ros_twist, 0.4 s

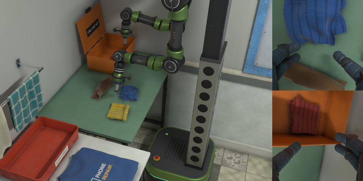R 531 -214 191, 24 -50 -83, 25 -79 55, 60, tips 0 -39 145, 12 38 147, -12 38 147. L 412 182 70, 6 -28 -96, -5 96 -28, 58, tips 0 37 145, 12 -38 146, -12 -39 147. Base. Camera -290 1824 1401, 27 -75 -60, -94 -34 1

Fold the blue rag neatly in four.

right_twist: {linear: {x: -0.098, y: 0.003, z: -0.001}, angular: {x: 0.02, y: 0.09, z: 0.59}}
right_gripper: {position: 0.059}
right_thumb: {thumb_x: 0.000, thumb_y: 0.000, thumb_z: 0.000}
right_index: {index_x: 0.000, index_y: 0.000, index_z: 0.000}
right_middle: {middle_x: 0.000, middle_y: 0.000, middle_z: 0.000}
left_twist: {linear: {x: -0.020, y: 0.018, z: -0.056}, angular: {x: -0.16, y: 0.06, z: 0.03}}
left_gripper: {position: 0.044}
left_thumb: {thumb_x: 0.000, thumb_y: -0.020, thumb_z: -0.002}
left_index: {index_x: 0.000, index_y: 0.014, index_z: -0.001}
left_middle: {middle_x: 0.000, middle_y: 0.015, middle_z: -0.001}
cmd_vel: {linear: {x: 0.000, y: 0.000}, angular: {z: 0.000}}
